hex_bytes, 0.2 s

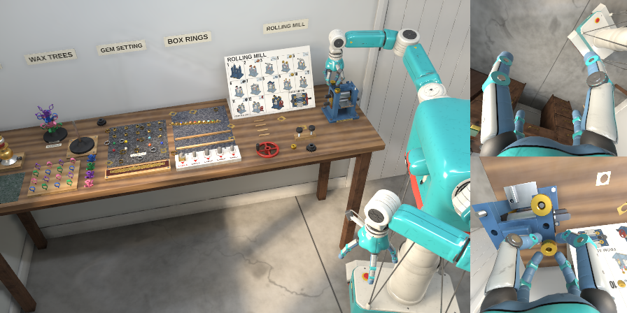R 403 1078 1694, 2 100 1, -74 1 68, 33, tips 0 -23 123, 23 0 123, 0 23 123, -23 0 123. L 324 1025 692, -1 100 0, 13 0 99, 126, tips 0 73 123, 73 0 123, 0 -73 123, -73 0 123. Base. Camera 1252, -3 67 74, 100 5 0

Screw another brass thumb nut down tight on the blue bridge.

7FA80380E7EA80E33CBD2800800800800800800800800800800800800800800800800800800000800800800800800800800800800800800800800800800
